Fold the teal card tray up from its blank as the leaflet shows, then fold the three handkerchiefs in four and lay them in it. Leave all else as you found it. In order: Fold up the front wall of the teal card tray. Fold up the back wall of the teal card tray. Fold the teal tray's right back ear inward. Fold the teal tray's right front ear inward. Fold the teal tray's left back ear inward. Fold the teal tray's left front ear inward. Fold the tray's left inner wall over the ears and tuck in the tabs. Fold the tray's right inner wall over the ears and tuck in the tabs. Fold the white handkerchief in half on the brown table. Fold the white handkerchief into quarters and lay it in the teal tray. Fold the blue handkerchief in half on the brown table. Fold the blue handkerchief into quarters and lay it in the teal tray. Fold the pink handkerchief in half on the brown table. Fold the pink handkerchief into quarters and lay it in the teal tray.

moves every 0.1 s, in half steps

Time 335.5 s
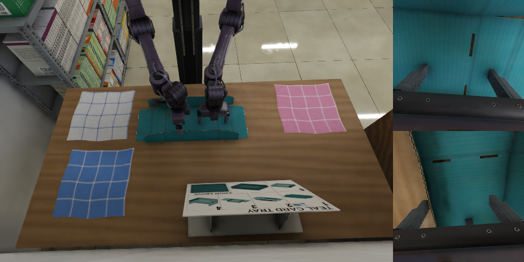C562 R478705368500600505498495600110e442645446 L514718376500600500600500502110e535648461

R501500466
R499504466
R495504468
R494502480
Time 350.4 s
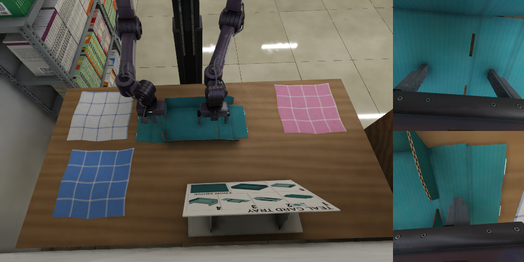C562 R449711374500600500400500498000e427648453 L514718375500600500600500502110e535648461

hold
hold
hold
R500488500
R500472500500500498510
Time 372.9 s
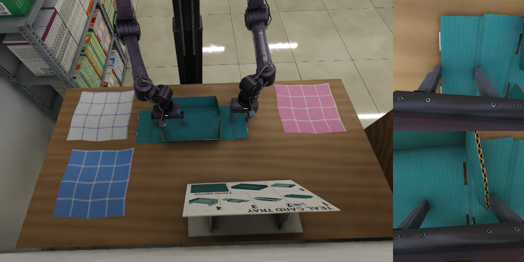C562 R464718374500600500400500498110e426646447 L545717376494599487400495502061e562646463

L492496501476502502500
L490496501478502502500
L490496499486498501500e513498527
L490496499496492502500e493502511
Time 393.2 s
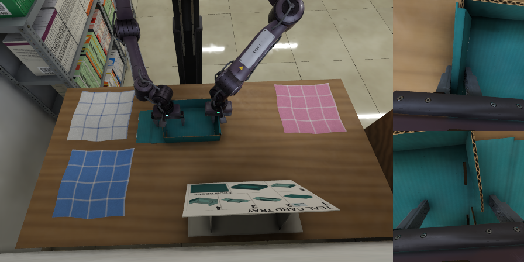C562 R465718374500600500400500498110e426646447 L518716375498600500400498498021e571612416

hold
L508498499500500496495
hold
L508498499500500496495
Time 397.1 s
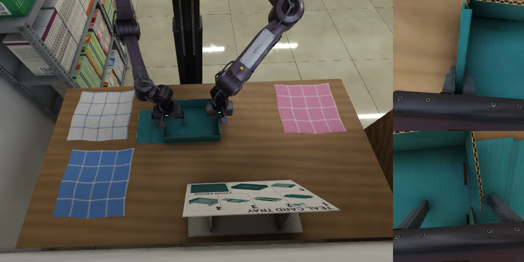C562 R465718374500600500400500498110e426645447 L520716375500600500400500498009e571612416

L498510500
R497516506 L498512500
L498514500
L498516500
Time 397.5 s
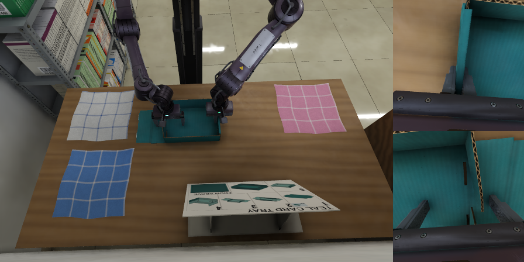C562 R465718374500600499400500498110e426645446 L520716375500600500400500498009e570612416

L498518500
L498520500
L498522500
L498524500
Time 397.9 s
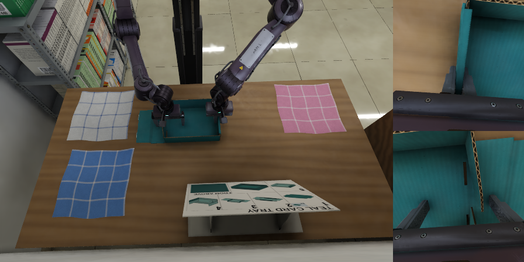C562 R465718374500600499400500498110e426645446 L520716375500600500400500498009e570612415

L498524500500500500506
hold
hold
hold
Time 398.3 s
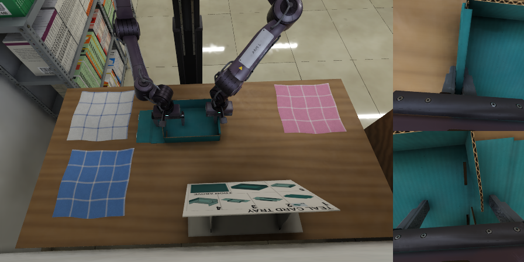C562 R465718374500600499400500498110e426645446 L520716375500600500400500498009e570612415

hold
L498520500500500500506
hold
hold
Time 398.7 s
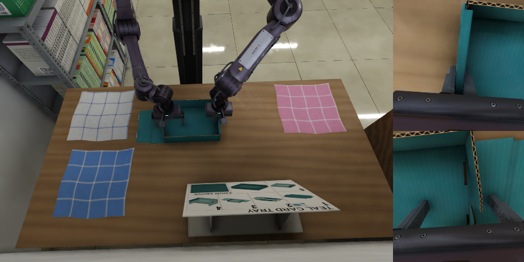C562 R465718374500600500400500498110e426645446 L520717375501600499400501498009e570612416

R497514506
hold
L496514502502500502509
L496508502
L496498504500500500517
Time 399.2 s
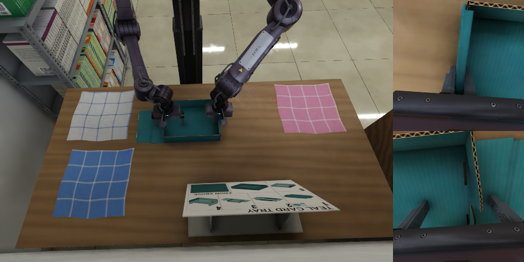C562 R465718374500600500400500498110e426646447 L519718375500600500400500498017e570612416

L496494504
L500492504
hold
L500498500
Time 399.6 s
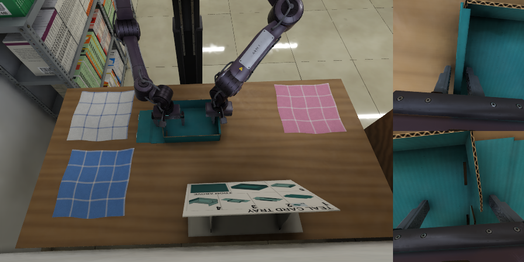C562 R465718374500600500400500498110e426646447 L519717375500600500400500498027e570612416

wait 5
L500502502
hold
hold
hold
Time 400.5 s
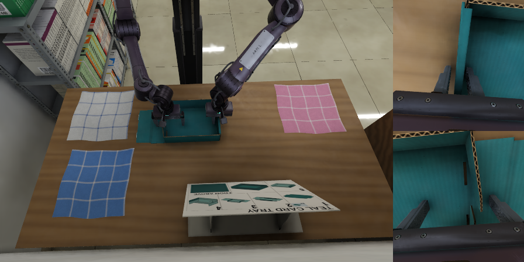C562 R465718374500600500400500498110e426646447 L520717375500600500400500498027e570612416

L498476500
L498454502
L500446500
L500448500502500500500e511474491
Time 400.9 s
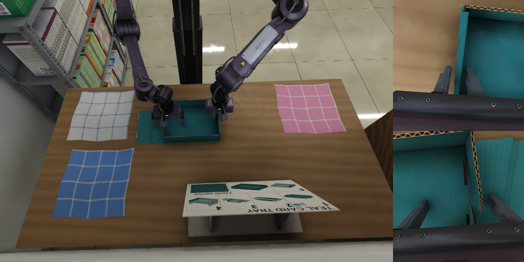C562 R465718374500600500400500498110e426646447 L520709375500600499400500498027e573609415

L498448500
L500452500
L500470500
hold
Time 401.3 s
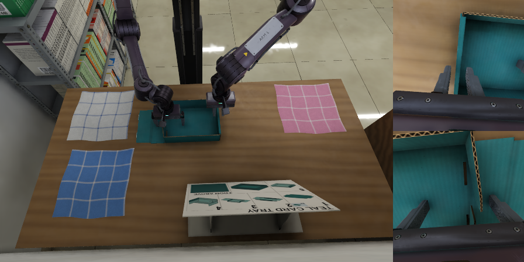C562 R465718374500600500400500498110e426646447 L520699375500600500400500498027e576604414

hold
L498502500500500500491
L496504500500500500483
L496506502
L496506502500502500473
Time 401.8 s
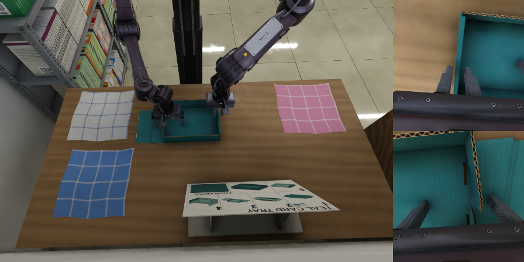C562 R465718374500600500400500498110e426646447 L519700375500600500400500498014e575605414

L496506500
L496506500
hold
hold
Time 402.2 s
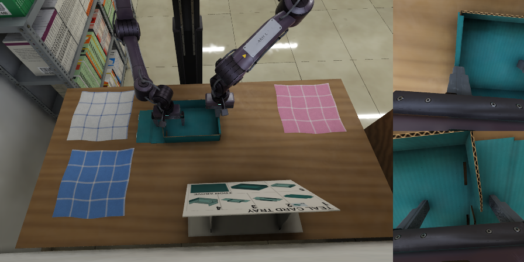C562 R465718374500600500400500498110e426646447 L519702375500600500400500499000e575605414

hold
L500502500
L500508500
L498512502
L500514502
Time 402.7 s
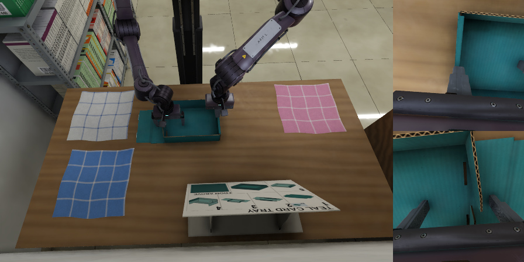C562 R465718374500600500400500498110e426645447 L519702375500600500400500499000e575606414

L500516502
L500518502
hold
R497516506
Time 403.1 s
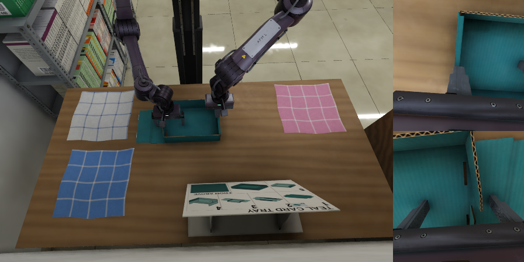C562 R465718374500600499400500498110e426645446 L519702375500600500400500499000e574606414

hold
L502516502
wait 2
L500498500
L500496502
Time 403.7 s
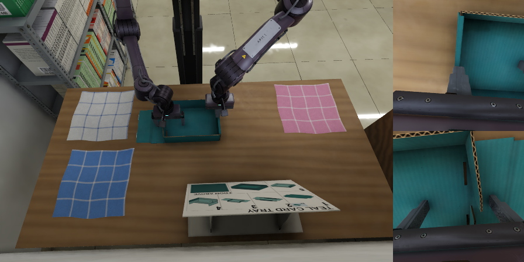C562 R465718374500600500400500498110e426645446 L519702375500600500400500499000e574606414

L498488502
R497514506 L500482502
R497512506 L500486500
hold
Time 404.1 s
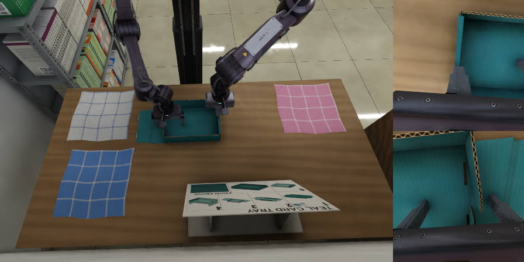C562 R465718374500600500400500498110e426646447 L519700375500600500400500499000e575605414

hold
R497514506 L484500500500498498500
L468502501
L458514500
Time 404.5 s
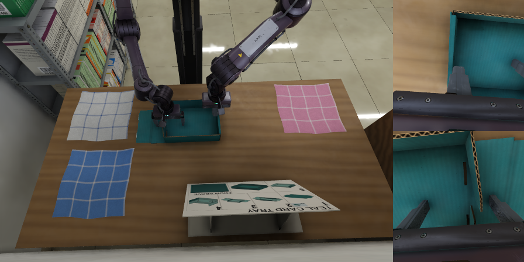C562 R465718374500600500400500498110e426646447 L516700375500600500400500498000e573605413

L458526500
L470538501498500500500
L486546501
L496548500
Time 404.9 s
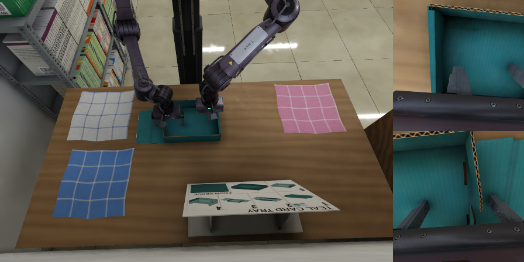C562 R465718374500600500400500498110e426646447 L509709375501600500400501498000e566609412

L498546500
L498538500
L498526502
L500514502
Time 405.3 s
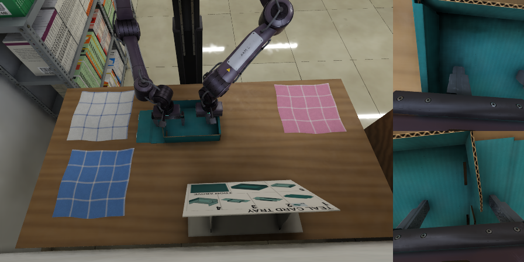C562 R465718374500600500400500498110e426646447 L509717375500600500400500498000e562613413

L500504500
hold
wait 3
L500506502
L500510502
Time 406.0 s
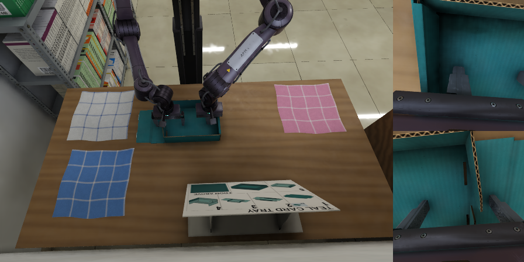C562 R465718374500600500400500498110e426646447 L509718375500600499400500498000e562613413

L498510502
L498510500
L498512500
L498514500
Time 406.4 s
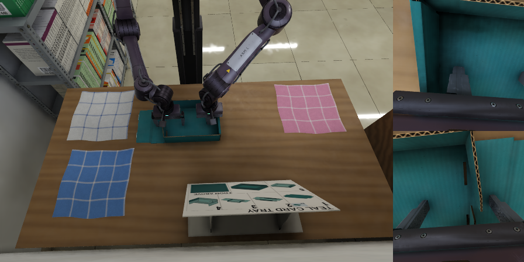C562 R465718374500600500400500498110e426645446 L509718375501600500400501498000e561613413

R497516506 L498516500
hold
hold
R498488502
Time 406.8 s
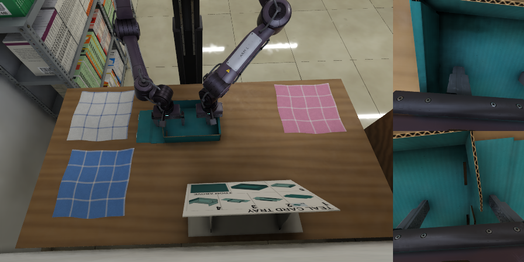C562 R465718374500600499400500498110e426645446 L509718375501600500400501498000e561613413

R497472506
R498450504
R496438504 L498514500
R492436501
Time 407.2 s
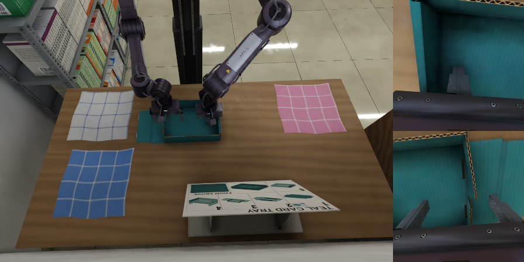C562 R464710375500600500400500498110e433647450 L509718375501600500400501498000e561613413

R482446500502502500492
R460464500
R440482500502500500474e514502517
R430494499500500498500
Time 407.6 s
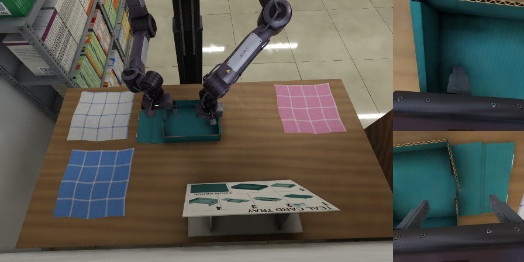C562 R458700375501600501400501499110e442647454 L509718375501600500400501498000e561613413

R428500499500500496460
R432506498500498496469
R436512498500498496476
R440528498502496496500
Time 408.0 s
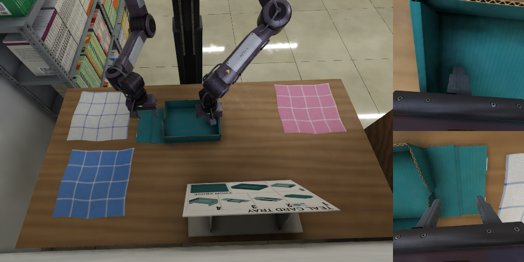C562 R441701375504600501400504498062e440647454 L509718375501600500400501498000e561613413

R446544499
R464550499500498498500
R482548502500498498500e438502508
R492540503e454500506
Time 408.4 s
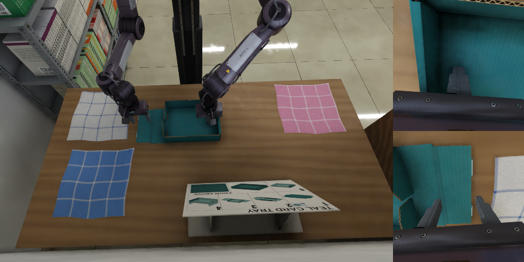C562 R432711374506600502400506495062e428648454 L509718375501600500400501498000e561613413

R498532502498500500497e466498503
R500518500498500500497
hold
R502498500500500500497
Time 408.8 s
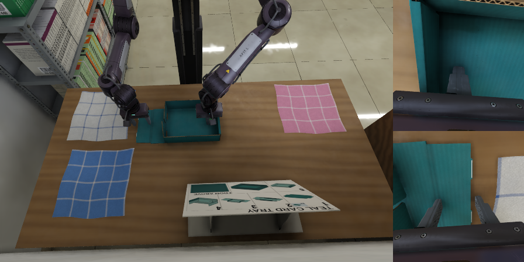C562 R432716375506600501400506495059e423647455 L509718375501600500400501498000e561613413

hold
hold
R500500500
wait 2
R500504498
R501508494
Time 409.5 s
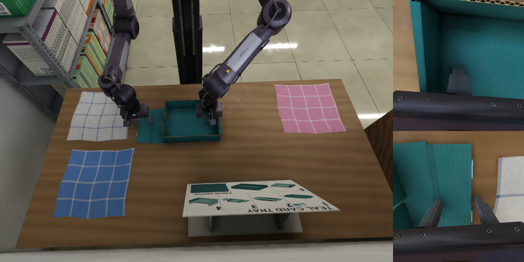C562 R432716374506600501400506495059e423647455 L509718375501600500400501498000e561613413

R501508494
R502506496
R504508500
R506506499
